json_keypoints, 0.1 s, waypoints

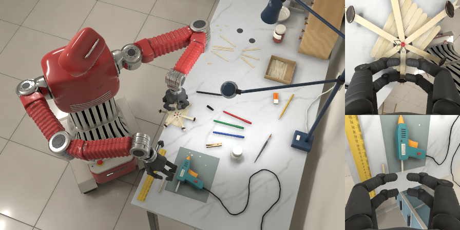R 684 163 114, 31 31 -90, 64 64 44, 16, tips 18 -16 131, 18 16 130, -18 16 131, -18 -16 130. L 334 364 2, 0 0 -100, -27 -96 0, 9, tips 18 13 130, 18 -12 131, -18 -13 131, -18 13 131. Camera 1314 -70 1767, -46 20 -86, 41 91 -1
{"right": {"points": [647.3, 125.6, 222.0, 672.7, 151.2, 106.1, 695.6, 174.2, 121.8], "thumb": [18.4, -16.5, 131.0], "index": [18.4, 15.7, 130.4], "middle": [-18.4, 16.4, 131.0], "ring": [-18.4, -16.2, 130.4]}, "left": {"points": [333.5, 363.8, 122.1, 329.6, 349.6, 2.1, 337.6, 377.4, 2.1], "thumb": [18.4, 12.9, 130.4], "index": [18.4, -12.0, 130.6], "middle": [-18.4, -12.5, 130.7], "ring": [-18.4, 12.5, 130.9]}}

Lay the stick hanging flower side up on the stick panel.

{"right": {"points": [648.4, 125.6, 222.4, 672.8, 151.1, 106.3, 695.9, 174.5, 122.0], "thumb": [18.4, -16.6, 131.0], "index": [18.4, 15.8, 130.3], "middle": [-18.4, 16.5, 131.0], "ring": [-18.4, -16.3, 130.3]}, "left": {"points": [334.4, 364.4, 122.9, 329.7, 347.4, 3.0, 339.3, 381.0, 2.9], "thumb": [18.4, 15.7, 130.4], "index": [18.4, -15.7, 130.6], "middle": [-18.4, -16.0, 130.8], "ring": [-18.4, 15.9, 130.9]}}
